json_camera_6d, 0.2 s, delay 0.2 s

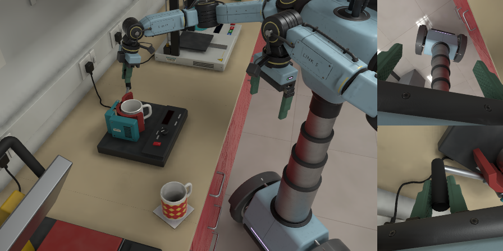R -254 -193 1418, -23 81 54, 50 58 -65, 22. L 209 -64 920, 0 75 67, -47 -59 66, 110. Camera 1795, 0 -75 -67
{"right": {"position": [-0.254, -0.193, 1.418], "rotation": [0.837, -0.125, 0.532, 0.498, 0.575, -0.648], "gripper": 0.022}, "left": {"position": [0.209, -0.064, 0.920], "rotation": [-0.880, 0.317, -0.354, -0.475, -0.586, 0.657], "gripper": 0.110}}

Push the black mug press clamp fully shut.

{"right": {"position": [-0.250, -0.192, 1.416], "rotation": [0.849, -0.111, 0.516, 0.475, 0.586, -0.657], "gripper": 0.000}, "left": {"position": [0.209, -0.064, 0.920], "rotation": [-0.880, 0.317, -0.354, -0.475, -0.586, 0.656], "gripper": 0.110}}
